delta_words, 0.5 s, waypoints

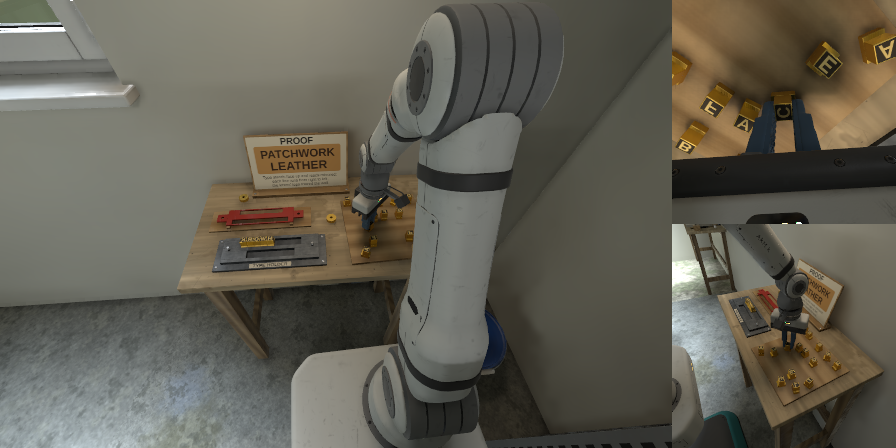R 93 584 504, 0 100 0, -63 1 -78, 15. Camera 1419, 0 76 65, 100 0 0

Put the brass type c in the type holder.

R left 13 up 46 near 3 cw 7 close 15
